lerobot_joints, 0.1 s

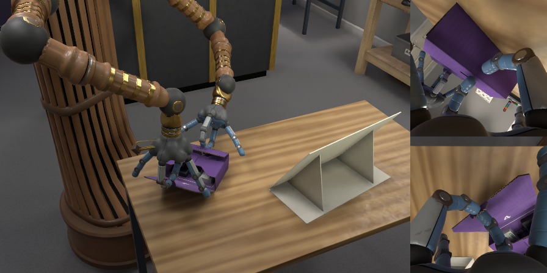R joints 44 97 -123 106 80 -63 -39, 647 -298 121, 4 -17 -99, -22 96 -17, 0, tips 0 -10 162, 126 0 172, 0 7 161, -126 0 173. L joints 64 49 -113 106 79 -35 -43, 585 -24 63, 20 -81 -54, -13 53 -84, 24, tips 0 22 163, 146 0 158, 0 -22 163, -146 0 157. Torso joints 401. Base. Camera 1301 -1022 1010, -47 66 -59, 82 58 0
{"right_j1.pos": 44.0, "right_j2.pos": 97.3, "right_j3.pos": -123.3, "right_j4.pos": 105.7, "right_j5.pos": 80.5, "right_j6.pos": -63.3, "right_j7.pos": -39.1, "right_grip.pos": 0, "right_thumb_x.pos": 0.0, "right_thumb_y.pos": -9.8, "right_thumb_z.pos": 162.2, "right_index_x.pos": 125.8, "right_index_y.pos": 0.0, "right_index_z.pos": 172.3, "right_middle_x.pos": 0.1, "right_middle_y.pos": 7.3, "right_middle_z.pos": 161.2, "right_ring_x.pos": -125.9, "right_ring_y.pos": -0.1, "right_ring_z.pos": 173.0, "left_j1.pos": 63.7, "left_j2.pos": 48.5, "left_j3.pos": -112.9, "left_j4.pos": 105.7, "left_j5.pos": 79.1, "left_j6.pos": -34.6, "left_j7.pos": -43.5, "left_grip.pos": 13, "left_thumb_x.pos": 0.0, "left_thumb_y.pos": 21.9, "left_thumb_z.pos": 162.8, "left_index_x.pos": 145.6, "left_index_y.pos": -0.1, "left_index_z.pos": 158.0, "left_middle_x.pos": 0.0, "left_middle_y.pos": -22.2, "left_middle_z.pos": 163.3, "left_ring_x.pos": -145.9, "left_ring_y.pos": 0.1, "left_ring_z.pos": 157.3, "t1.pos": 401.0, "forward.pos": 0.0, "left.pos": 0.0, "turn_left.pos": 0.0}

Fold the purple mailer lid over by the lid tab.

{"right_j1.pos": 42.3, "right_j2.pos": 98.3, "right_j3.pos": -124.0, "right_j4.pos": 106.3, "right_j5.pos": 79.9, "right_j6.pos": -64.3, "right_j7.pos": -36.3, "right_grip.pos": 0, "right_thumb_x.pos": 0.0, "right_thumb_y.pos": 4.9, "right_thumb_z.pos": 150.5, "right_index_x.pos": 120.8, "right_index_y.pos": 0.0, "right_index_z.pos": 175.3, "right_middle_x.pos": 0.0, "right_middle_y.pos": -13.1, "right_middle_z.pos": 142.7, "right_ring_x.pos": -129.9, "right_ring_y.pos": -0.1, "right_ring_z.pos": 170.0, "left_j1.pos": 63.4, "left_j2.pos": 48.4, "left_j3.pos": -112.9, "left_j4.pos": 105.4, "left_j5.pos": 78.7, "left_j6.pos": -34.6, "left_j7.pos": -43.3, "left_grip.pos": 13, "left_thumb_x.pos": 0.0, "left_thumb_y.pos": 22.0, "left_thumb_z.pos": 162.8, "left_index_x.pos": 146.0, "left_index_y.pos": -0.1, "left_index_z.pos": 157.9, "left_middle_x.pos": 0.8, "left_middle_y.pos": -22.0, "left_middle_z.pos": 164.4, "left_ring_x.pos": -145.9, "left_ring_y.pos": 0.2, "left_ring_z.pos": 157.2, "t1.pos": 401.7, "forward.pos": -0.1, "left.pos": 0.1, "turn_left.pos": 0.0}
